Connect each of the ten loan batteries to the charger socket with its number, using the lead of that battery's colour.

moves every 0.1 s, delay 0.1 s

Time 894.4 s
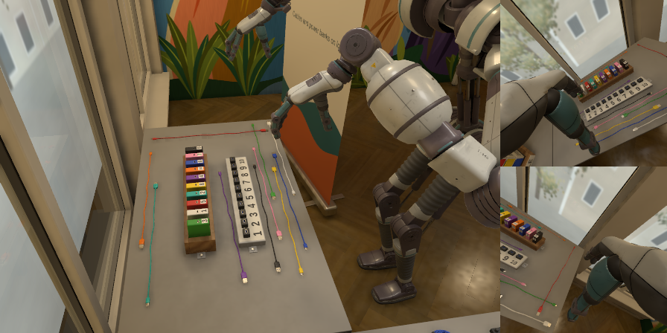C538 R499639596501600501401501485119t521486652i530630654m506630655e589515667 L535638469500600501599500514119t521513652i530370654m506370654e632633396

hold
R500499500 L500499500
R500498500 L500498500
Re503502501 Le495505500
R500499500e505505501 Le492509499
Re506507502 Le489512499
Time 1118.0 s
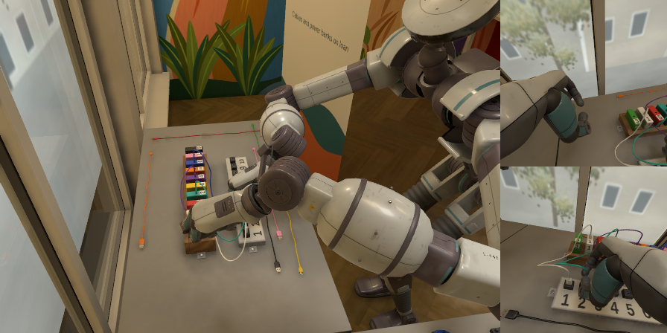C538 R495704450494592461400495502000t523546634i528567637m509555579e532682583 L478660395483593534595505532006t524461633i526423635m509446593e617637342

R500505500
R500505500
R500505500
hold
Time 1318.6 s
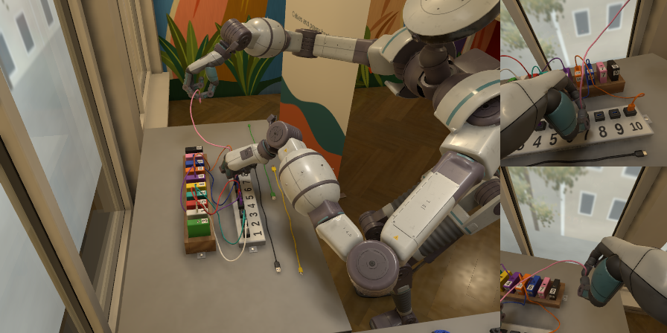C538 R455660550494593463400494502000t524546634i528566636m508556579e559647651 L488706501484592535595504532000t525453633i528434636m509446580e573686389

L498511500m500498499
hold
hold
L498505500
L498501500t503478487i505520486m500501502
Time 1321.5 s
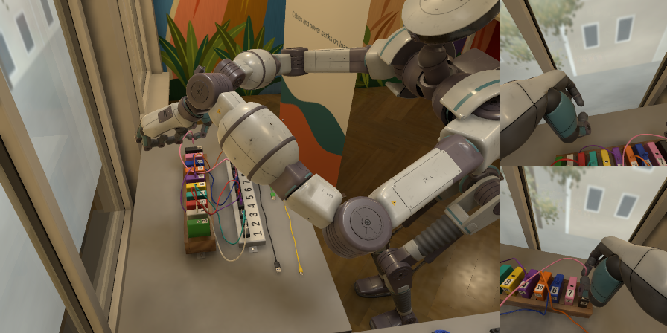C538 R450685522494593463400494501000t524546634i528566636m508556579e546660634 L437648461486592535595503531007t524461633i526422635m508446593e555649389

L488496492
hold
L500500500
hold
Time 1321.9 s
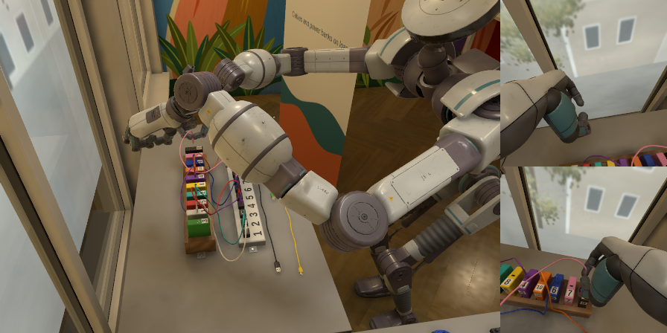C538 R450684523494593463400494501000t524546634i528566636m508556579e546660634 L434646459485592535595503532007t524461633i526422635m508446593e555648390

R500501499
R501503494500501500500
R502504489
R502505486
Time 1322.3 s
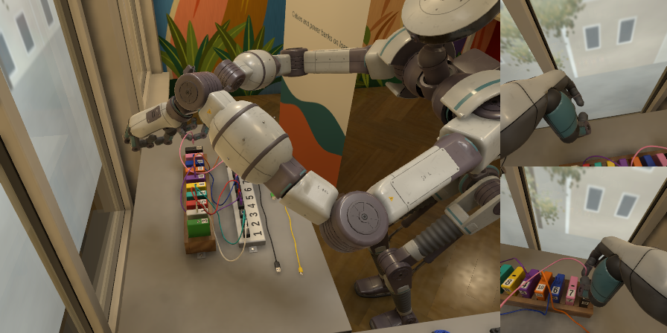C538 R451685520494593463400495502000t524546634i528566636m508556579e545661632 L434646459485592535595504532007t524461633i526422635m508446593e555648390

R501506486
R501507490
R501507495
R501506497
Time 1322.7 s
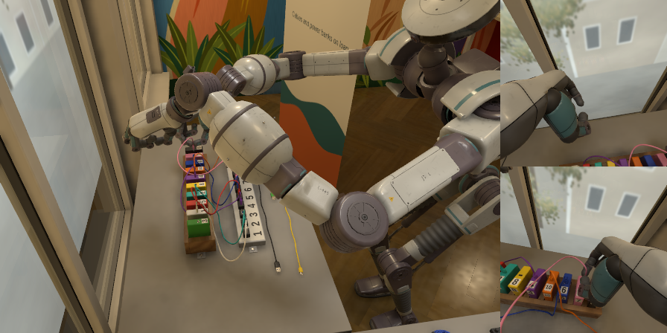C538 R451688516494593463400494502000t524546634i528566636m508556579e544663630 L434647459485592535595504532007t524461633i526422635m508446593e555648390

R500507498
R500507499
R500507500
R500507500
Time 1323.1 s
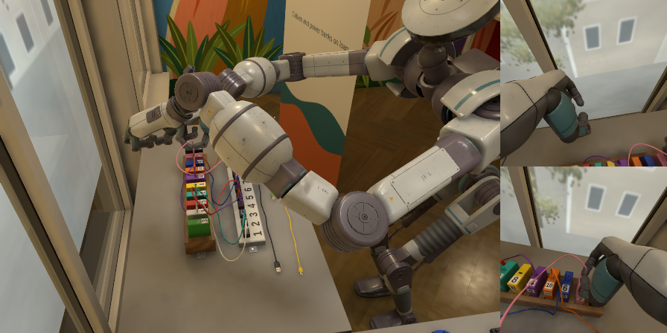C538 R451691516494593463400494502000t524546634i528566636m508556579e544664629 L434646459485592535595504532007t524461633i526422635m508446593e555648390

R500507500
R500505500
hold
R500504500
L499501500
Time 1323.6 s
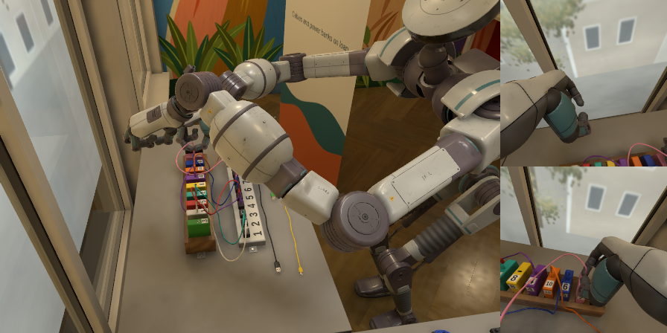C538 R451692516494593463400494502000t524546634i528566636m508556579e545665629 L434646459485592535595504532007t524461633i526422635m508446593e555648390

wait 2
R500505500
hold
R500506500
R500506500
R500507500
hold
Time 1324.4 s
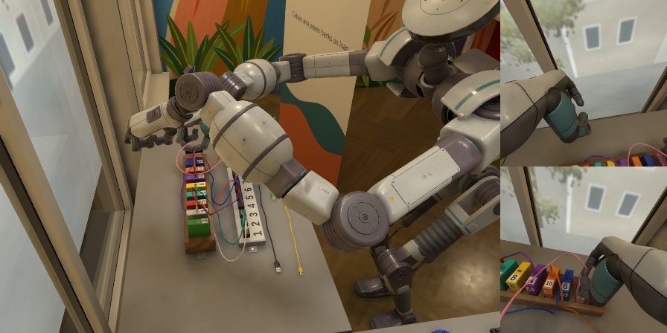C538 R451692516494593463400494502000t524546634i528566636m508556579e545665630 L434646459485592535595504532007t524461633i526422635m508446593e555648390

hold
hold
R500507500t504526484i505476482
R500509500t504527483i505475481
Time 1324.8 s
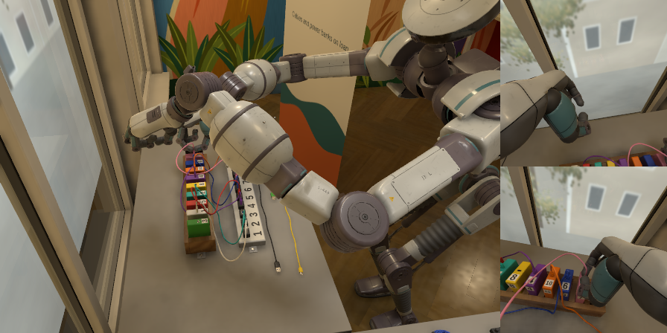C538 R451693516494593463400494502000t524546634i528566636m508556579e545666629 L434646459485592535595504532007t524461633i526422635m508446593e555648390

R500510500
R500510500
hold
hold
hold
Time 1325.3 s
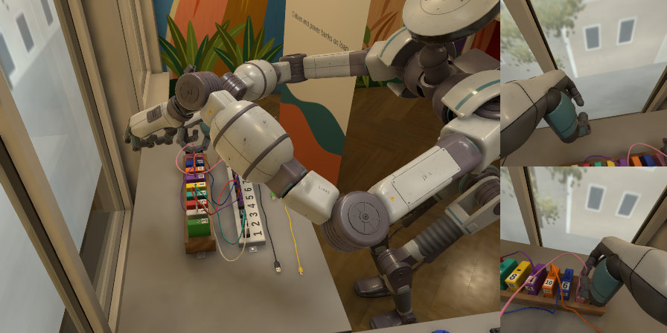C538 R451693516493593463400494502000t524546634i528566636m508556579e545666630 L434646459485592535595504532007t524461633i526422635m508446593e555648390

R500506500t504524485i505478484m500499501 L511505509499500500500
R500501500t502512493i502491492m500499506 L524509519497501499500t500497499i500503499m500500498
Rt500496499i499507498m500497510 L534511526496501498500t500499500i500501500m501500500
R500500500t500490501i498513499m500500509 L539511529495501498500t500498499i500503499m500500499e504504496
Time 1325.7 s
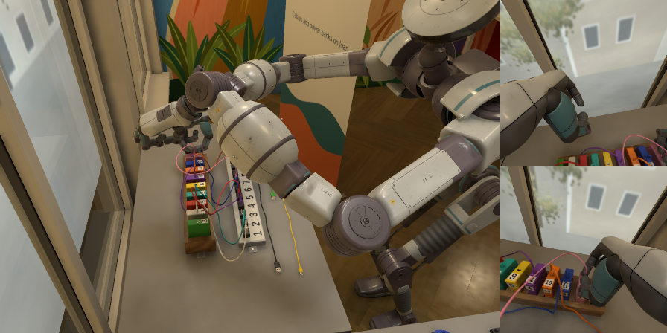C538 R451693516494593463400495502000t525547633i528568635m508554584e545666629 L443649465486594532595504531004t524460633i526424635m508446592e556650388

Rt500488501i498514500m500501508 L542512531495502498500t501494498i501506498m500500497e503503497
R500497501i498509501m500501505 L543512531495502497500t500500501i500500501m500500501
R499488505t500498499i500502500 L542513531495502497500
R499474510i500499500 L542513531495502497500
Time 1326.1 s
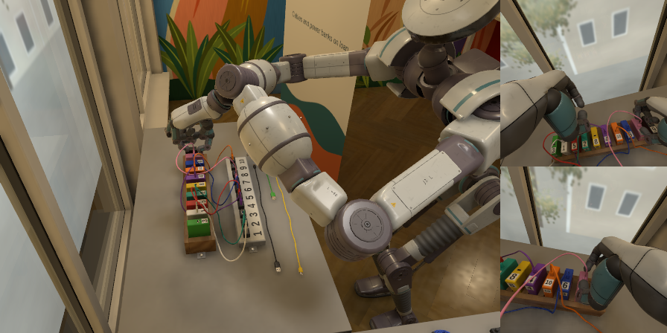C538 R451691517494593463400494502012t524536634i526581635m508555592e545665630 L461654478488596525596504529002t524458633i527425635m509446592e557653388

R500462516500498500500e501479511 L542513531495502497500t500502500i500499500e496502507
R503457522500495500500 L543512532494502497500e494500509
R509459531500490500500 L543512532494502497500e492501512
R515468537500486499500 L543513532495502497500e491503515
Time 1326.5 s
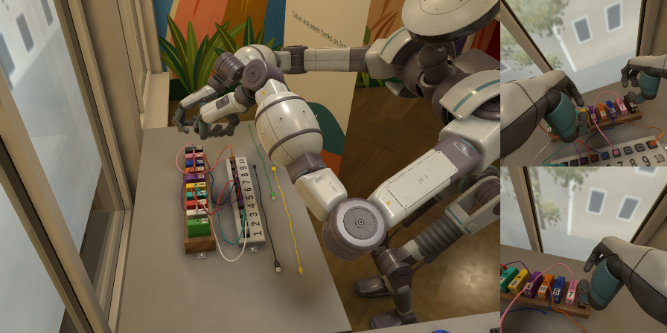C538 R453675525497593463400494494010t524537633i526580635m508555592e548656637 L479660491491598518597504526005t524460633i527424635m509446593e555654392

R518478544500484499500 L542514532495501497500e490503517
R521488547500483499500 L542514532495501497500e488493516
R522495549499483499500 L540519531495502497500e488476510
R523499550499483499500 L538525529495502497500e489465505
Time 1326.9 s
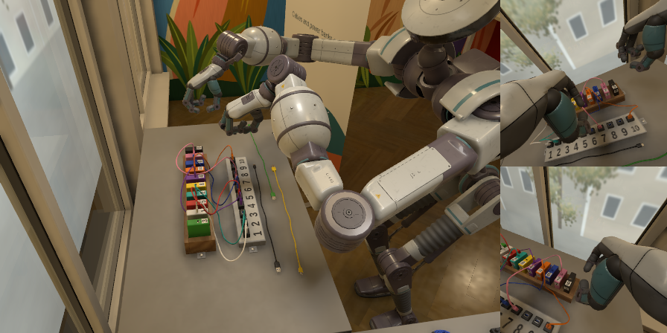C538 R462668545506593464404495471010t524537633i526579635m508555592e560650652 L496667504494599511597503524005t524460633i527424635m509446593e551651397

R523502550500484499500 L532533524495502498500e491474507
R523506549500484498500 L526540519496501498500e493497512
R521513547499484498500 L519547514497501497500e497516511
R519521545499483498500 L514551511497501498500e499523510
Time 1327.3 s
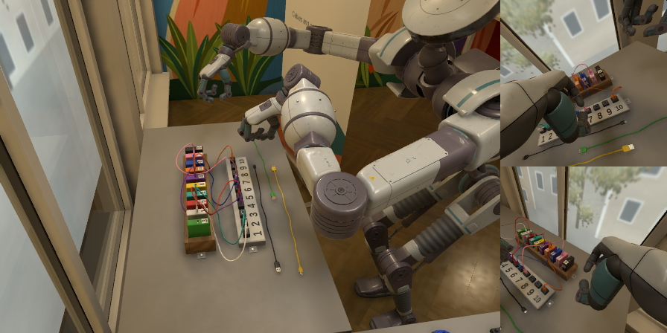C538 R472670565515593466414495450010t524537633i526579635m508555592e575646663 L508683512497600505598502522005t524460633i527424635m509446593e548647401

R517528540500484499500 L509552508497501499500e502526508
R515533533500486499500 L508553507498501499500e503526508
R511532524500490499500 L508550506498501499500
R507527516500493499500 L508547505498501499500
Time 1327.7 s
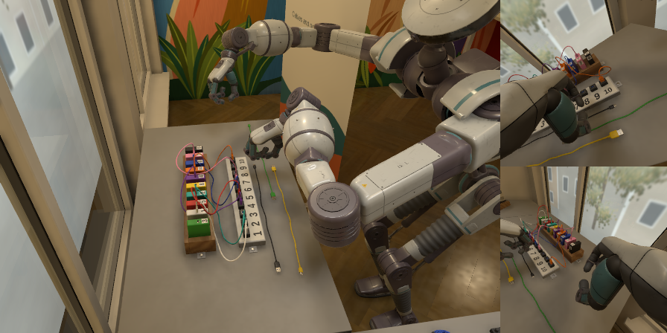C538 R478682579522593469425495434010t524537633i526579635m508555592e583646667 L512705515498600502598501520005t524460633i527424635m509446593e549658404

R503515508500496499500 L506539504e504520506
L504530503499500499500e503514504
L502515502e501506503
L502505501
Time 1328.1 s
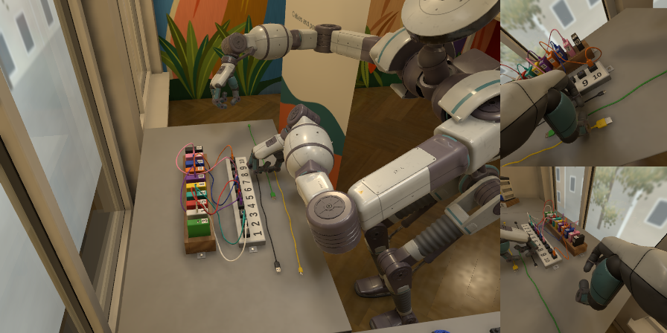C538 R479686582524592470428496431010t524537633i526579635m508555592e584647667 L514718516500600500598500520005t524460633i527424635m509446593e550665406

hold
L500500500
hold
L501502499
L502504498
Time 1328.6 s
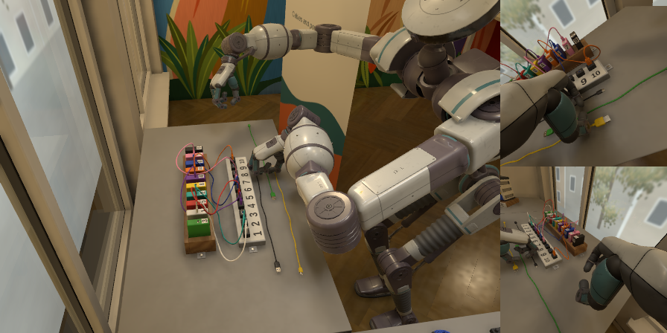C538 R479686582524592470428496431010t524537633i526579635m508555592e583647667 L514718516500600500598500520005t524460633i527424635m509446593e550665406

L502505499
L501505499
L501505500
L500506500
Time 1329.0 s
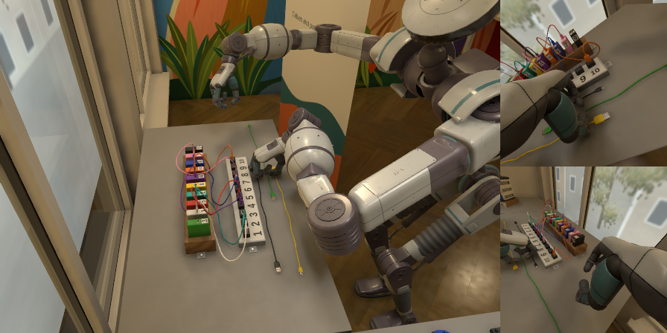C538 R479686582524592470428496431010t524537633i526579635m508555592e583647667 L515720516500600500598500520005t524460633i527424635m509446593e551666406

L500500500
hold
hold
hold
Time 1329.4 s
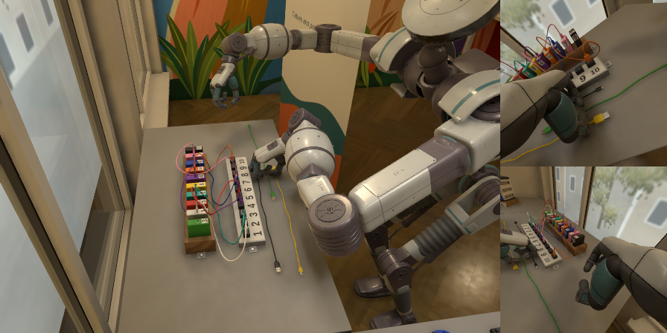C538 R479686582524592470428496431010t524537633i526579635m508555592e583647667 L515720516500600500598500520005t524460633i527424635m509446593e551666406

hold
Li500499500
Lt500499500i500500501
Lt500495500i500504500
hold
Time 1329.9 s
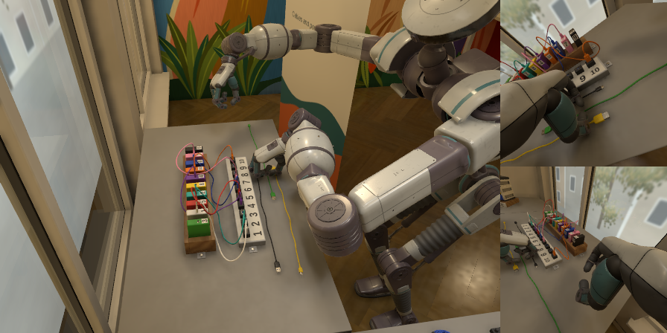C538 R479686582524592470428496431010t524537633i526579635m508555592e583647667 L515720516500600500598500520003t524459633i527425635m509446593e551666406

Lt500496500i501505500
Lt500497500i501505500
Lt500497500i501505500
Lt500497500i500505500
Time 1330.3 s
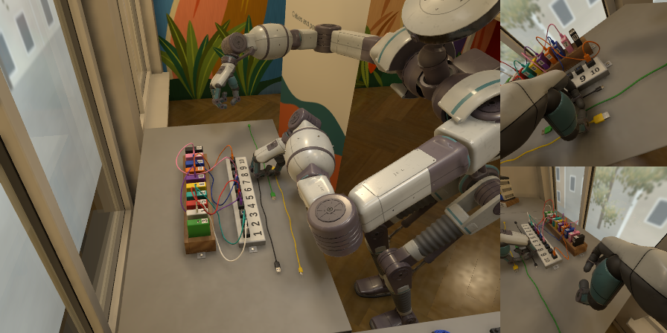C538 R479686582524592470428496431010t524537633i526579635m508555592e583647667 L515720516500600500598500520000t524454633i528431635m509446593e551666406

Lt500496500i500505500
L500501500t500496500i500504500
Lt500496500i501504499
Lt500495500i501504499
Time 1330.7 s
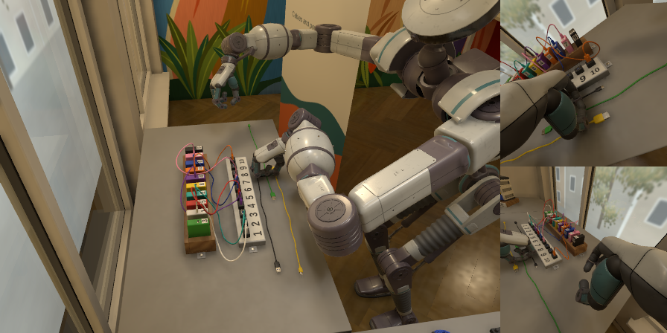C538 R479686582524592470428496431010t524537633i526579635m508555592e583647667 L515720516500600500598500520000t524451634i528435636m509446593e551666406

Lt500498499i500502499m500500499
Lt500496497i500505497m500500496
Lt500495497i501506497
L500494501500501500500t501492495i502508495m500500496
L500483502t501490495i502510494m500500496
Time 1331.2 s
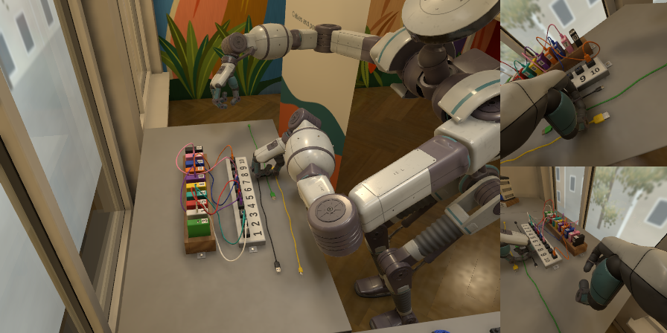C538 R479686582524592470428496431010t524537633i526579635m508555592e583647667 L515720516500600500598500520000t524451634i528435636m509446590e551666406

L497471506500503500500m500500496e493484503
L494462512500507500500m500500496e490478506
L491458520500510500500m500500496e487474510
L489458526500512499500m500500496e486473514
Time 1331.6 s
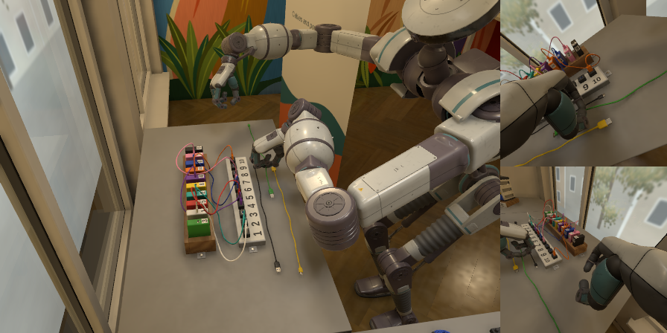C538 R479686582524592470428496431010t524537633i526579635m508555592e583647667 L513707520499600500599501513000t524451634i528435636m509446585e547658408

L487458529500514499500m500500496e486473516
L487458529500514500500m500500497e488475514
L488459528501514500500m500499497e489474516
L488458528501514500500
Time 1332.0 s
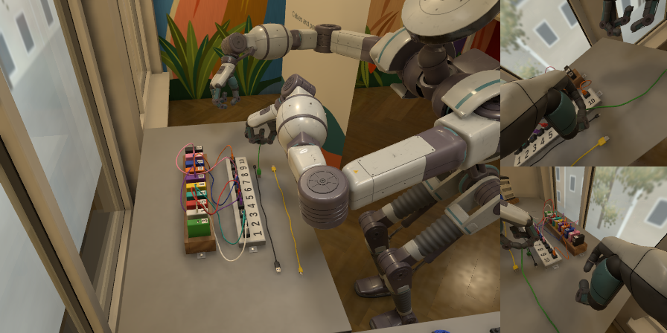C538 R479686582524592470428496431010t524537633i526579635m508555592e583647667 L508689532500600500600500493000t524451634i528435636m509445580e541646415

L487459528500514500500
L487458529501514501500
L487458528501514500500e493477516
L487458527501514500500e493475519
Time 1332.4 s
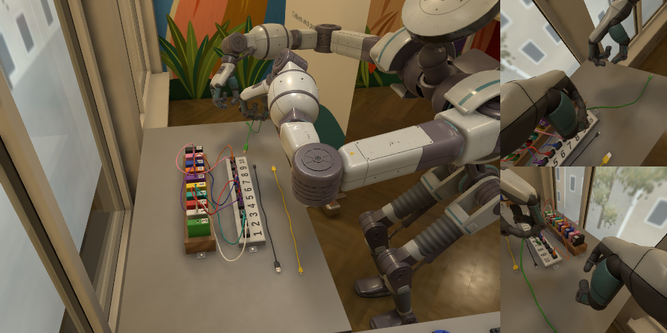C538 R479686582524592470428496431010t524537633i526579635m508555592e583647667 L503671544500600500596500472000t524451634i528435636m509445579e537636423

L488456525501514500500e494475518
L491455523501514500500
L492451517501512501500
L494451513500511501500
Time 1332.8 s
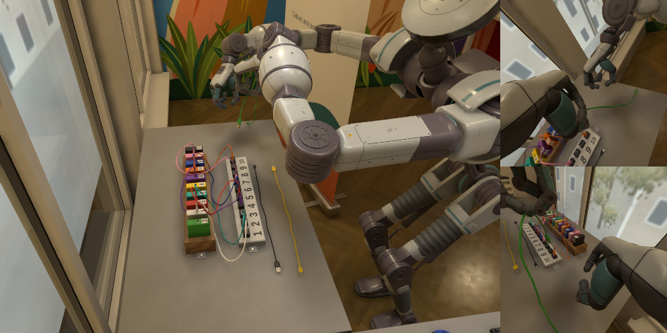C538 R479686582524592470428496431010t524537633i526579635m508555592e583647667 L498652554501600500588500453000t524451634i528435636m509445579e535626431

L497451508500510500500e499474510
L498453504501509500500e500476506
L496459500501506500500e501478504
L494467498
